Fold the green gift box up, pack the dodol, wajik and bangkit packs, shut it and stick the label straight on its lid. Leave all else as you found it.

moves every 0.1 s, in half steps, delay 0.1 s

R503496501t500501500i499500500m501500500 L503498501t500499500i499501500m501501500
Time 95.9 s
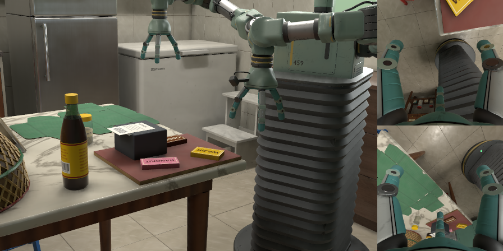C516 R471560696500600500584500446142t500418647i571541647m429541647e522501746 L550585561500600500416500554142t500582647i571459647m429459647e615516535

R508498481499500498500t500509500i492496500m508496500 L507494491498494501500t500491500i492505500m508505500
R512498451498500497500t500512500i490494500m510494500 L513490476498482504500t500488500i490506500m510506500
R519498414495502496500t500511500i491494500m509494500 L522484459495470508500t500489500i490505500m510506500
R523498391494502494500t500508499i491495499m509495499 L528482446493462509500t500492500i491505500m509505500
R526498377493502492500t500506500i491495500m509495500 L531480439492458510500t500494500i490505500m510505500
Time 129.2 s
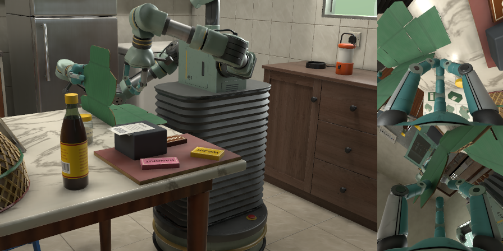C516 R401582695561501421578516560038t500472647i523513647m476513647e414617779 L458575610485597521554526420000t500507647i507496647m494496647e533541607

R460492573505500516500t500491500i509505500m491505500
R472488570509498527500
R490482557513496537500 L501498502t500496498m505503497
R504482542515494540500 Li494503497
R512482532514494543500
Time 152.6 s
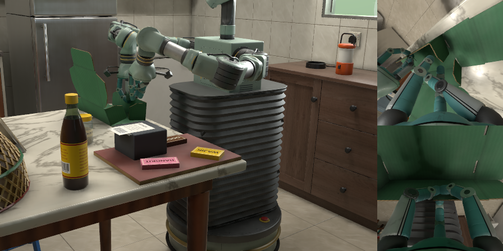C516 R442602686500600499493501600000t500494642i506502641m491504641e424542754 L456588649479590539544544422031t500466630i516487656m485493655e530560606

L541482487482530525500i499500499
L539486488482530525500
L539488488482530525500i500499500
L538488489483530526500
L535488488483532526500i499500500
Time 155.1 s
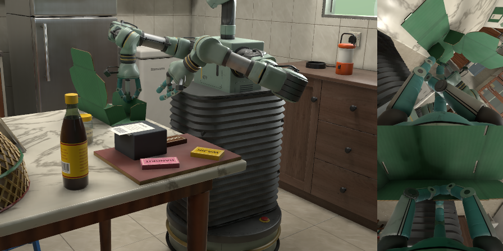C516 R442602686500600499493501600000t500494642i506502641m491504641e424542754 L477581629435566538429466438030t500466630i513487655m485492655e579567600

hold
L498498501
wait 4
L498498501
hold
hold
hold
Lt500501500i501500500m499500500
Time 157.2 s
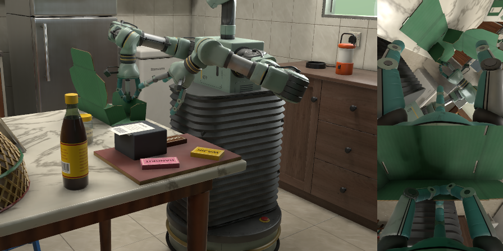C516 R442602686500600499493501600000t500494642i506502641m491504641e424542754 L477581628434564539428462442142t500581648i570460647m430460647e581568600

R494494501506498494500t500515491 L499528503t500488499
R489482497509498488500 L499542503t500489499i491505499m509505499
R485470495513500483500t500516490i480490485 L501548502500498500500t500493500i496502500m504502500
R485462490516500476500 L502548503t500494500i496502500m505503500
R485462490518500475500 L501544502t500500501i498501500m502501500
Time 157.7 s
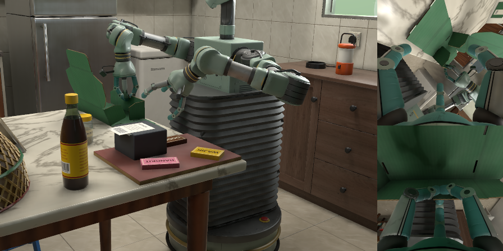C516 R439599685508600506492495600000t500493642i506502641m491504642e425540752 L476589628434564539428462442118t500565647i559466647m442466647e582570600

R481464488519500473500 L499540503t500499501i488507501m512507501e505506501
R481466488516498476500 L493536504t500502500i497501500m502501500
R488476491511500484500 L483522510t500499499m501501500
R496488498505500492500 L470510516t500490500i489506500m511506500
L461498521t500498500i502499500m498499500
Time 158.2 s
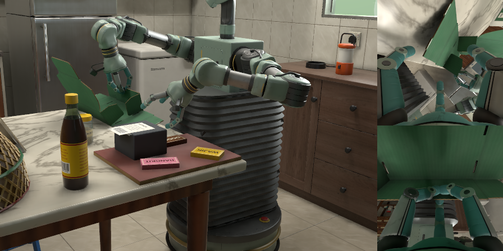C516 R436592682525595517490485598000t500493642i506502641m491504642e431536743 L475597629434564539428462441109t500564647i553469647m447470647e583572601

L458490520
L469482514
R502500503 L480476505497500499500
R507508508495500508500 L490478503
R513516511490500515500 L495484503498500497500
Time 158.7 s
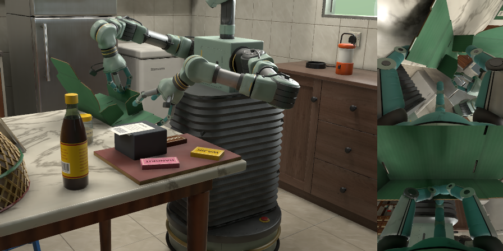C516 R436592682525595517490485598000t500493642i506502641m491504642e431536742 L467595631434565539428462442109t500563647i554468647m446469647e575573600

R518524515486500520500 L498490504498500497500
R519528516485500521500 L499492505498500497500
R518530515485500521500 L499492505498500497500
R517528513485500521500 L498494508498500497500
R513528511485500518500 L499494510498500497500i500501499
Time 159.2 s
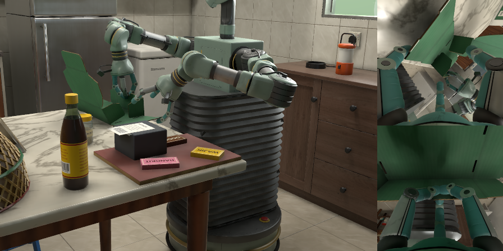C516 R439598684510599507492494599000t500493642i506502641m491504642e427538750 L467593632436567538427463442110t500563647i555468647m446469647e572571599

R511526510489500516500 L499494510498500497500
R508526509493498511500 L499492510498500497500
R504522507 L500490512496500498500t500496500m503502500
R501522506498500501500 L493470520494500494500t500495500
L485450530494500490500i499500501m503502500
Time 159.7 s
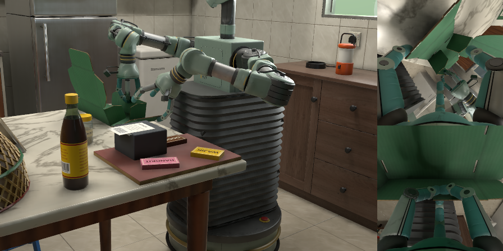C516 R441602685499600500492500600000t500494642i506501641m491504642e424540754 L467592634437569536427463443108t500561647i556469646m447469647e570570599

L472432543493500488500m504502500
L462428553495500487500
L455432564494500490500i498499500
L449440570494500490500t500499500i499499500
L446452577494500490500t500498500
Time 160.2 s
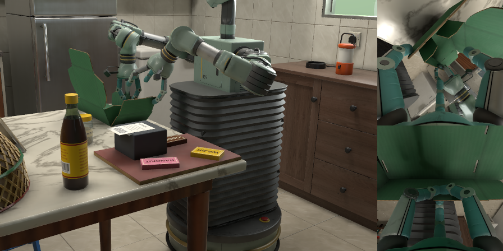C516 R441602685500600499492501600000t500494642i506501641m491504641e424541754 L460578644444576533423467445104t500558647i557469646m451472647e554562599

L442464579497500490500
L446478574495500491500t500496500i489504501m508505500
L457488561t500488499i478511500m519511498
L490498515499498498500t500493500i484508501m513507499
L524508467503498505500i493503500m505503499
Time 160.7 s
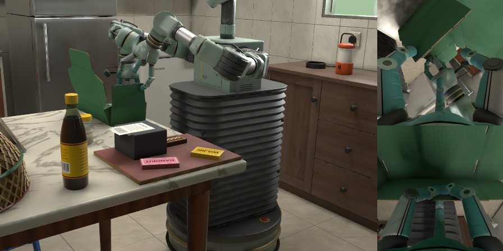C516 R441602685500600499492501600000t500494642i506501641m491504641e424541754 L449573659449581530421470446082t500550647i546474647m462478646e533552605

L554520426505498509500t500506500i504497500m489493501
L568530411506500510500m488493501
L570526407506502510500i506497499
L564514408507500508500i503498499
L541486417514498496500i500499500
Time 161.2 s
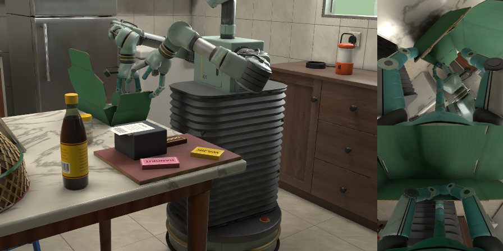C516 R441602685500600499492501600000t500494642i506501641m491504641e424541754 L461577643444576533424467445092t500554647i548473647m454473647e551560600

L514464431523494484500i499500500
L491452447530492475500i498501500
L477456458530490473500i499501500
L473462463530490473500
L472464465532492472500
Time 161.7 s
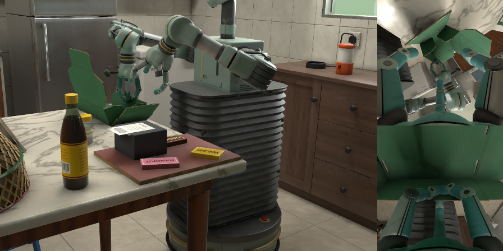C516 R441602685500600499492501600000t500494642i506501641m491504641e424541754 L463570628452576544424489436092t500554647i547473646m453473647e555558600

L469468465532492472500
L463472466533490473500
L449482473532490476500
L436494478533488478500
L429504482530490480500
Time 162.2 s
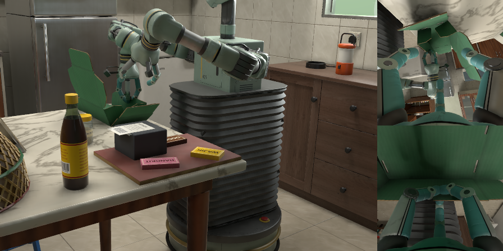C516 R441602685500600499492501600000t500494642i506501641m491504641e424541754 L454564621464571561429522433092t500554647i547473646m453473647e539551604

L435508485525490483500
L458504492515494491500
L482500497507496496500
hold
hold
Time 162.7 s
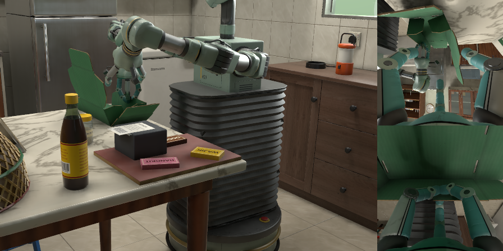C516 R441602685500600499492501600000t500494642i506501641m491504641e424541754 L444565619467564569436538434092t500554647i547473646m453473647e522548611

hold
L477514521
R497518502 L455528541
L441540561
R494518501 L450540565
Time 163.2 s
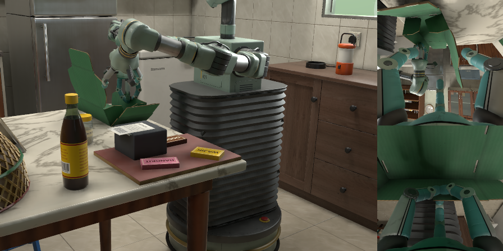C516 R441602685500600499492501600000t500494642i506501641m491504641e424541754 L439568623467564569436538433092t500554647i547473646m453473647e520549612

L476532561
R497520502 L503520556
L530504550
L548496546
L552494541
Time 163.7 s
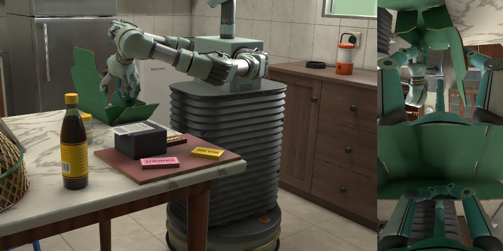C516 R441602685500600499492501600000t500494642i506502641m491504641e424541754 L438574635467565569436538433092t500554647i547473646m453473647e521557611

L552498536
L547502535
L539502530
L512500512
L481496488
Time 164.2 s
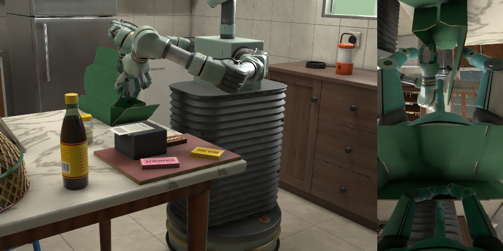C516 R441602685500600499492501600000t500494642i506502641m491504641e424541754 L448574643466564569436538433093t500555647i547473646m453473647e533562605

L462494476t500499500
L460494473
L464496475
L470496474
L485488467
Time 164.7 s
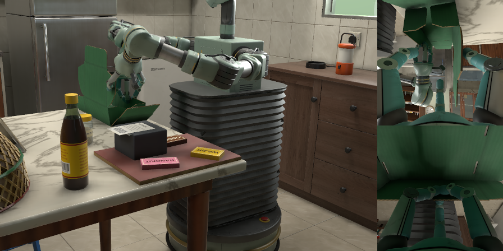C516 R441602685500600499492501600000t500494642i506502641m491504641e424541754 L441573637467564569436538434092t500554647i547473646m453473647e527559608

L502480457
L520468448
L530464445
L526472461
L513486483
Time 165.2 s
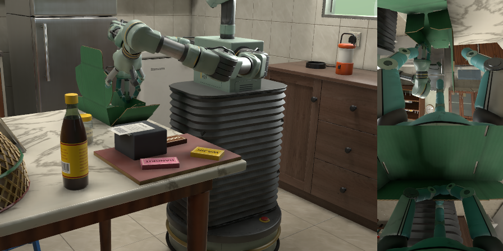C516 R441602685500600499492501600000t500494642i506502641m491504641e424541754 L443568626467564569436538433092t500554647i547473646m453473647e525553609

hold
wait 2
L499498503
L513506499497498499500t500492500i493504500m507504500
L539518491493492497500t500497500i496502500m503502500
R497518502 L570534481490486495500t500489499i485509498m515509498
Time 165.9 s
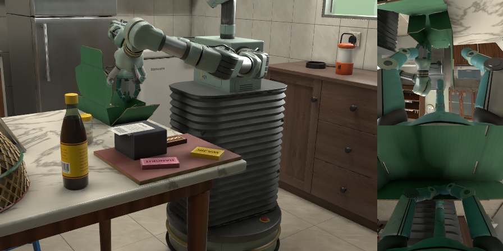C516 R441602685500600499492501600000t500494642i506502641m491504641e424541754 L445567625467565569436538433090t500553647i546473647m454473647e526552608

L594542474488482491500t500495500i496503500m504503500
L604550471485482490500t500489500i495503500m505503500
L604554468485482490500t500492499i492505499m508505499
L594564462485488490500t500498500i497501500m503502500
L579574457487494489500t500497500i495502500m505503500
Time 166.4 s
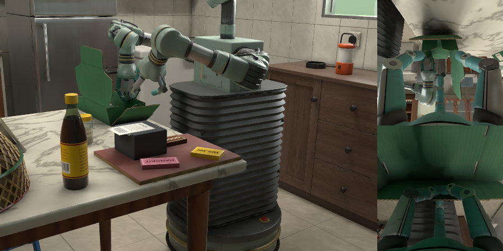C516 R440602685500600499492501600000t500494642i506502641m491504641e424541754 L464577619462573557447534422066t500540646i536480646m464479646e550559600

L557590459487498489500t500487497i487507496m514508496
L534602468484500489500t500497500i497502500m504502500
L512600493485500490500t500502501i503499501m497498501
L486584523
L472554543503500501500
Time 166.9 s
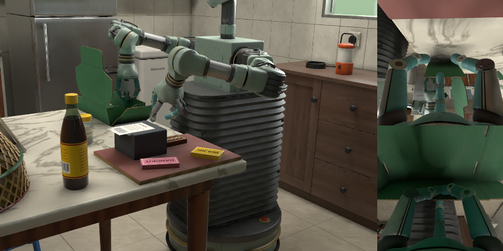C516 R440602685500600499492501600000t500494642i506502641m491504641e424541754 L476598610467581547452529417049t500534646i528484645m473484646e562565599

L468522547516500511500
L472488543519500512500
L472460543509500507500
Rm521489486 L466444548496500498500
R498520504 L461442556489500493500
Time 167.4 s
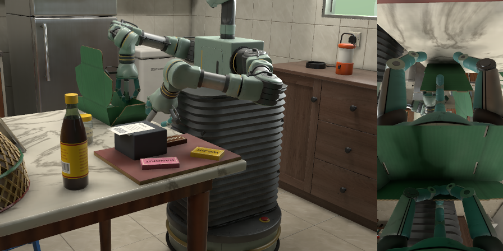C516 R440602685500600499492501600000t500494642i506502641m491504641e424541754 L470602620463576553451532419059t500538647i533481646m467481647e560570599

L459454560489500493500
L458466562492500495500
L458478562495500496500
L459486560492500495500
L461492556491500493500
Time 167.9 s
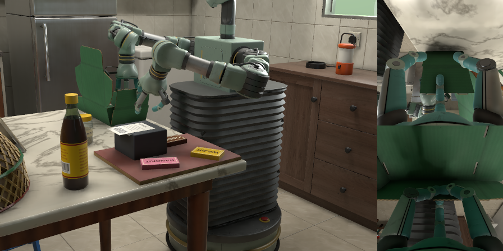C516 R440602685500600499492501600000t500494642i506502641m491504641e424541754 L461593632467581548452529417059t500538647i533481646m467481647e548565600

L461496551491500493500
L462502546
L462508541
L464514538m499500499
L467518534m497500500e466506513
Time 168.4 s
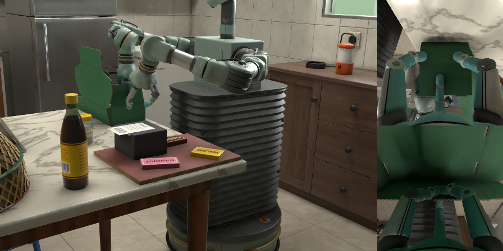C516 R440602685500600499492501600000t500494642i506502641m491504641e424541754 L453593643470585544453527416058t500538647i533481646m469481646e537563603

L469522530496500498500m494500501e466498513
L476522522489500493500m491499502e463488515
L481522516484500489500m491498502
L486522508480500486500m493498502
L489526504479500485500
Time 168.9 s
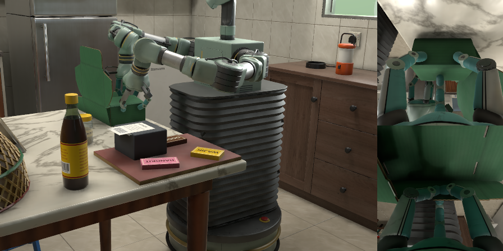C516 R440602685500600499492501600000t500494642i506502641m491504641e424541754 L447597648472587540454524415059t500538647i533481646m467481645e529562606

L489528502475500482500
L488532500472500480500t500495500i496502500m499500500
L488532503465500477500
L489532502464500475500t500495500i496502500m501500500
L491530501464500475500t500495500i496502500
